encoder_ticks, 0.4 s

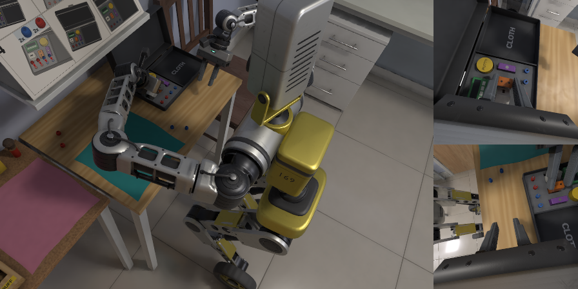R joints 122 72 -114 129 -59 63 -39, 330 -167 80, 1 53 -85, 100 -1 0, 32. L joints 95 18 -99 82 -61 49 -37, 481 -84 40, -1 -64 -77, -100 2 0, 31. Torso joints 235. Base. Camera -42 586 939, 20 -52 -83, -87 -48 9
3434,2872,749,3519,1373,2768,1600,32,3133,2255,920,2986,1356,2607,1623,31,235,0,0,2048

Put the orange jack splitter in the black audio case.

3434,2872,749,3518,1373,2768,1599,32,3119,2252,914,2984,1348,2595,1618,21,235,0,0,2048
